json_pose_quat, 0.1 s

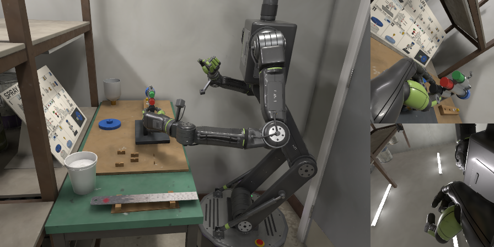R 289 -51 306, 64 30 70, -51 85 10, 5, tips 18 33 106, 18 62 108, 7 44 74, -10 40 66, -21 39 59. L 457 247 147, 26 -97 0, -97 -26 1, 10, tips 16 -30 124, 15 -64 126, 7 -45 69, -10 -41 62, -21 -40 56. Base. Camera 242 1243 534, 7 -91 -40, -99 -10 4
{"right": {"position": [0.289, -0.051, 0.306], "rotation": [0.884, -0.057, 0.381, 0.264], "gripper": 0.005, "thumb": [0.018, 0.033, 0.106], "index": [0.018, 0.062, 0.108], "middle": [0.007, 0.044, 0.074], "ring": [-0.010, 0.040, 0.066], "little": [-0.021, 0.039, 0.059]}, "left": {"position": [0.457, 0.247, 0.147], "rotation": [0.434, 0.562, -0.426, 0.561], "gripper": 0.010, "thumb": [0.016, -0.030, 0.124], "index": [0.015, -0.064, 0.126], "middle": [0.007, -0.045, 0.069], "ring": [-0.010, -0.041, 0.062], "little": [-0.021, -0.040, 0.056]}, "base": [0.000, 0.000, 0.000]}

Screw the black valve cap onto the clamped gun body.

{"right": {"little": [-0.021, 0.039, 0.060]}, "left": {"gripper": 0.000, "thumb": [0.015, -0.041, 0.122], "index": [0.017, -0.052, 0.124], "middle": [0.007, -0.045, 0.068], "ring": [-0.010, -0.041, 0.061]}}
